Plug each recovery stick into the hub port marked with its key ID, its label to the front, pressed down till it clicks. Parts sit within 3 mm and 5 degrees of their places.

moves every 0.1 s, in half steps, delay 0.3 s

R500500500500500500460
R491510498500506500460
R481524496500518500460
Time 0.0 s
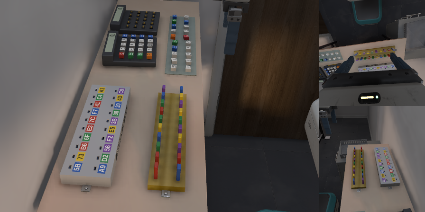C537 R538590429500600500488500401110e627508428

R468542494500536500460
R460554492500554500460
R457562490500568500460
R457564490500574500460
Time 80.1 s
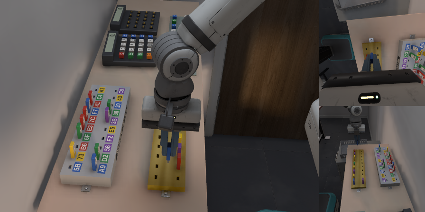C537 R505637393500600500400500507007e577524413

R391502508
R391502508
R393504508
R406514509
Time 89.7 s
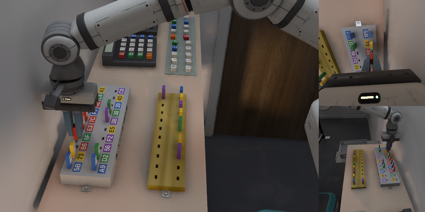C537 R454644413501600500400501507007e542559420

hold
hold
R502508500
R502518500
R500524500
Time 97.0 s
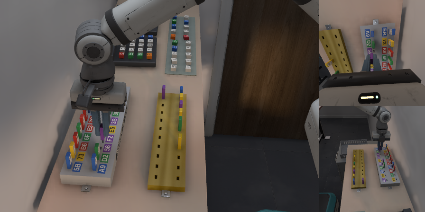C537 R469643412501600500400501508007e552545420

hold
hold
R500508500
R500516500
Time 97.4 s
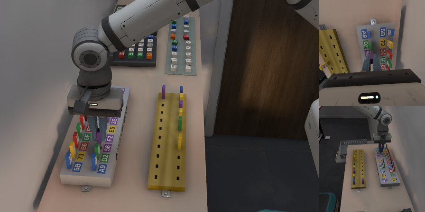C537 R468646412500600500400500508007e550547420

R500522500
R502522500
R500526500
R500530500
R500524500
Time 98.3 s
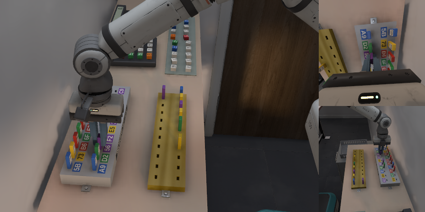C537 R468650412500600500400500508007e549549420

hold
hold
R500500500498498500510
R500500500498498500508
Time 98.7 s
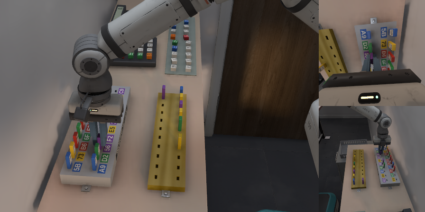C537 R468650412500600500400500508007e549548420

R500500500500500500500
hold
hold
R500496500500500502505
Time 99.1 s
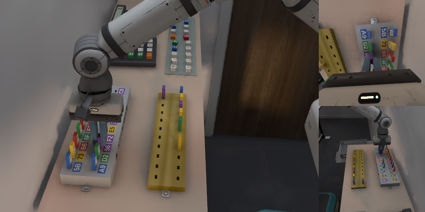C537 R468650412500600499400500507014e549548420

R500478500
R504456499500500500500
R521434502
R542426504
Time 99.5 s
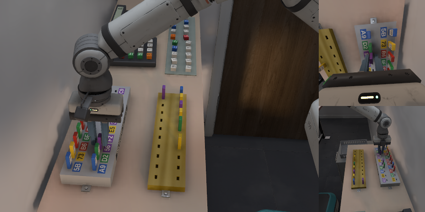C537 R468649412500600500400500507015e549548420

R571446506
R591476508
R602496510
R604498511
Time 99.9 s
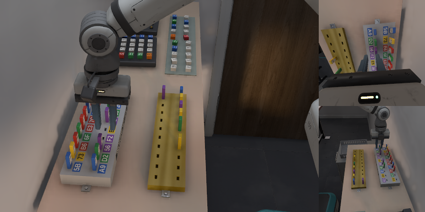C537 R474636412500600500400500507022e556540421

R604500511
R602506510
R589516508
R573526506
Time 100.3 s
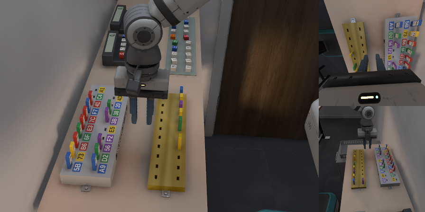C537 R495635415499600500400499507022e570527422

R548534504
R527536503
R513532502
R504522501
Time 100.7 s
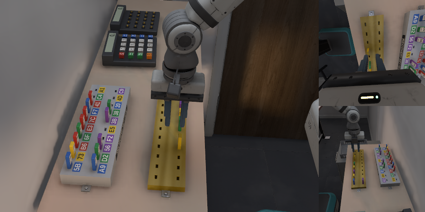C537 R513639416500600500400500507022e582520423

R500510500
R500504500
hold
hold
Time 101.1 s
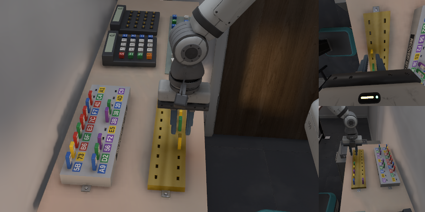C537 R515645417500600500400500507022e580521423

R500518500
R500536500
R500542500
R500534500500500500478
R502518500
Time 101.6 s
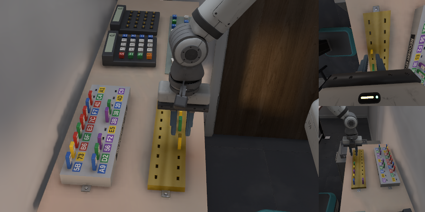C537 R515646417500600500400500507022e579522423

R500506500
hold
hold
hold
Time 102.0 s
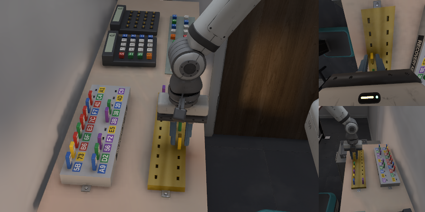C537 R515654417500600500400500507017e574524422

R500496500
R500478500
R498458502500498500500
R490446512500484500500
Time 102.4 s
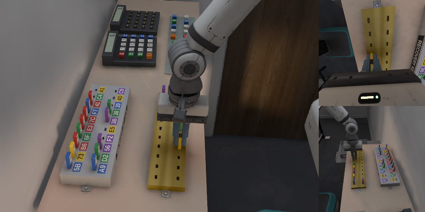C537 R515654417500600500400500507007e574524422

R478446523500464500500
R463458536500434500500
R455472548500408500500
R450486553500394500500
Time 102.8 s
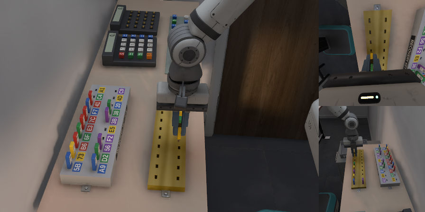C537 R514645418500600500400500499007e578522423

R450494553500388500500
R450498553502384502500
R448500554502384502500
R448500554500384500500
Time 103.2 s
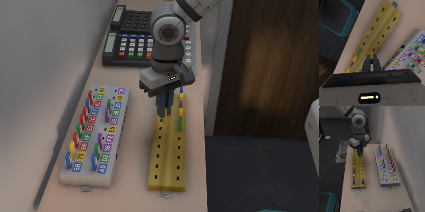C537 R504640428500600499422500437007e577523427

R448502554500384500500
R450500553500384502500
R450500553500384502500
R450500553502384502500
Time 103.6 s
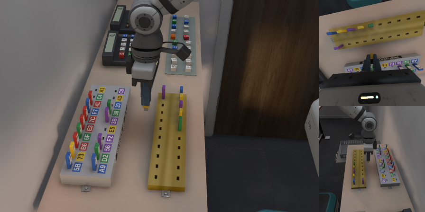C537 R493639439501600499495499400007e569528432

R450502553502384502500
R449504551500388502500
R451508549500398500500
R461516541500424500500
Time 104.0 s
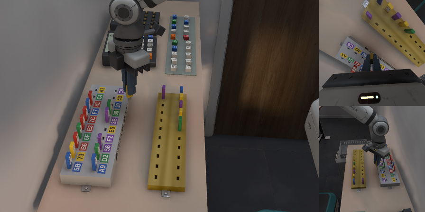C537 R482640450500600500571500430007e562534438

R473524530500452502500
R485524515500476502500
R495520505
hold
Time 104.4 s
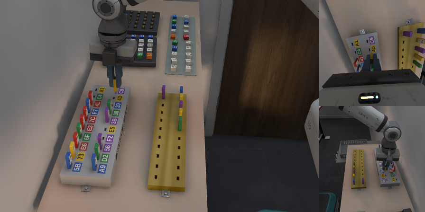C537 R473642460501600499599499486007e555543443

hold
hold
R500500500
R500502500
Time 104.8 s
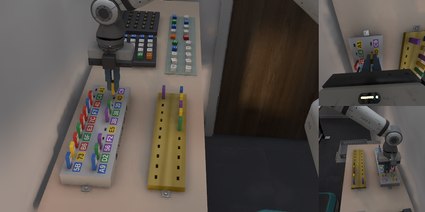C537 R472646461500600500600500493007e552546444

R500508500
R502516500
R502522500
R500524500
R502526500
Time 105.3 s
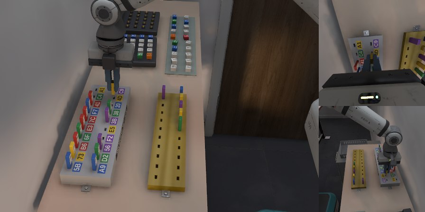C537 R472646461500600500600500493007e552546444

R502528500
R502524500
R502522500
R502512500
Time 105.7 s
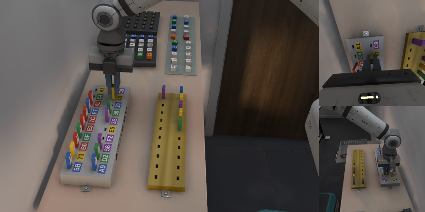C537 R472650461499600500600501493007e551547444

R502502500
R502500500
R502498500
hold
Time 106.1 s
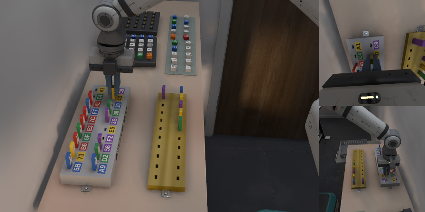C537 R472650461499600500600501493007e551547444

hold
R502500500500500500510
R502502500500500500508
hold
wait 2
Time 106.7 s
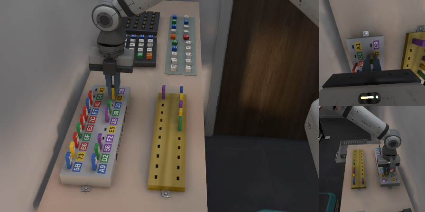C537 R472650461499600500600501493007e551547444

R500496500500500500508
R500478500
R502456502
R517434503
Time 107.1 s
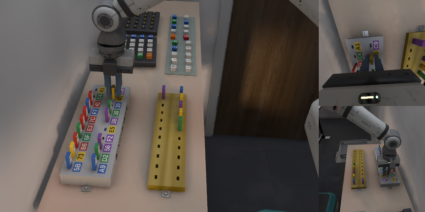C537 R472650461500600500600500493015e551547444

R538426506
R568446511
R589474514
R599496514
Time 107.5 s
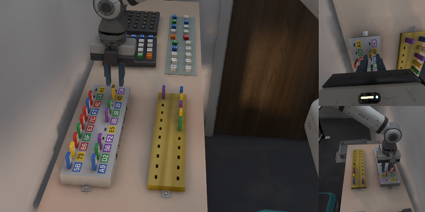C537 R474640461500600500600500493023e554543444

R597506515
R586516513
R570526512
R546534507
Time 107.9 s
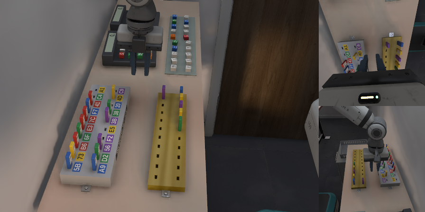C537 R492635464499600500600501493023e568531444

R527536505
R513530502
R504522501
R500510500
